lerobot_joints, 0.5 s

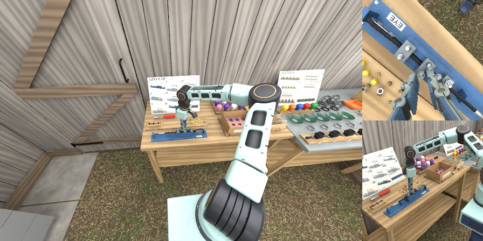R joints 41 72 74 100 -75 71 -3, 540 45 82, 1 0 -100, -83 55 -1, 18. Torso joints 439. Base. Camera -1 126 725, 68 -8 -73, -12 -99 0
{"j1.pos": 41.4, "j2.pos": 72.4, "j3.pos": 73.8, "j4.pos": 99.9, "j5.pos": -75.1, "j6.pos": 71.3, "j7.pos": -2.9, "grip.pos": 13, "t1.pos": 438.5, "forward.pos": 0.0, "left.pos": 0.0, "turn_left.pos": 0.0}

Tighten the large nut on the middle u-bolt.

{"j1.pos": 40.6, "j2.pos": 69.4, "j3.pos": 70.3, "j4.pos": 99.0, "j5.pos": -71.5, "j6.pos": 68.1, "j7.pos": 39.5, "grip.pos": 6, "t1.pos": 438.4, "forward.pos": 0.0, "left.pos": 0.0, "turn_left.pos": 0.0}
